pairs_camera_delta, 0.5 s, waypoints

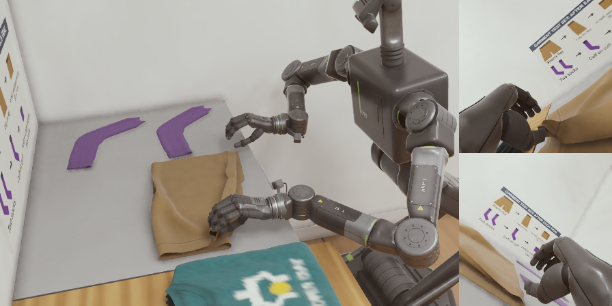R 14 -42 1841, -79 60 14, -57 -64 -51, 28, tips 15 26 125, 21 68 125, 4 68 126, -13 69 122, -28 70 109. L -29 185 1453, -74 65 18, 64 59 50, 28, tips 15 -25 124, 21 -68 126, 4 -68 125, -12 -69 122, -28 -71 109. Base. Camera 1746, -5 -86 -50

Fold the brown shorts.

R: position x=+6 y=-11 z=-5 rotation rx=+1.0 ry=+1.8 rz=-3.3 grip=+8 thumb thumb_x=+0 thumb_y=-5 thumb_z=+0 index index_x=+0 index_y=+5 index_z=+0 middle middle_x=+0 middle_y=+5 middle_z=+0 ring ring_x=+0 ring_y=+5 ring_z=+0 little little_x=+0 little_y=+5 little_z=+0 | L: position x=+8 y=-11 z=-5 rotation rx=+1.0 ry=+1.1 rz=-2.7 grip=+9 thumb thumb_x=+0 thumb_y=+4 thumb_z=+0 index index_x=+0 index_y=-5 index_z=+0 middle middle_x=+0 middle_y=-5 middle_z=+0 ring ring_x=+0 ring_y=-5 ring_z=+0 little little_x=+0 little_y=-4 little_z=+0
